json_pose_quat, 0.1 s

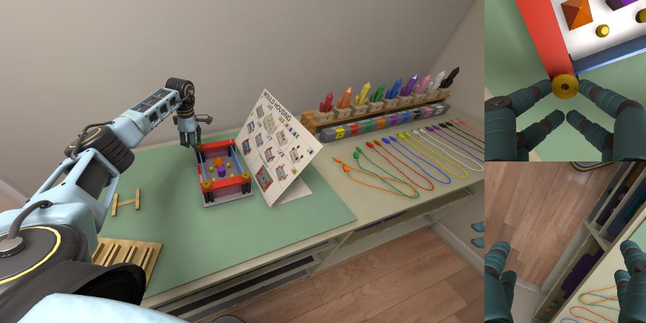R 431 -340 274, 0 0 -100, 24 97 0, 112, tips 19 -66 131, 19 66 131, -19 66 131, -19 -66 131. L 558 473 117, 0 0 -100, -92 -39 0, 23, tips 19 19 131, 19 -20 131, -19 -8 128, -19 9 128. Base. Head 27 45. Camera 126 36 603, 63 32 -71, 45 -89 0
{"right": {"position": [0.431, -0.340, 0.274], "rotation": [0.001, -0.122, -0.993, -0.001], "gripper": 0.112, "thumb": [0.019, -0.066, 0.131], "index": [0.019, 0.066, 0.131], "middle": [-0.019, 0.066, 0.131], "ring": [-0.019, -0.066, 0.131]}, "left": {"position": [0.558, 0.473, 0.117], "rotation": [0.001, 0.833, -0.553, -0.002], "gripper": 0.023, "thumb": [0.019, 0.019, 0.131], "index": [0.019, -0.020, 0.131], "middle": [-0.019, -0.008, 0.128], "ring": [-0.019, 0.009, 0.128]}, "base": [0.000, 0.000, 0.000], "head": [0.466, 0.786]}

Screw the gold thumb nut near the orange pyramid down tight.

{"right": {"position": [0.431, -0.339, 0.274]}, "left": {"position": [0.559, 0.473, 0.117], "rotation": [0.000, 0.834, -0.552, -0.002], "gripper": 0.008, "thumb": [0.019, 0.016, 0.130], "index": [0.019, -0.015, 0.129], "middle": [-0.019, -0.009, 0.128], "ring": [-0.019, 0.011, 0.129]}}
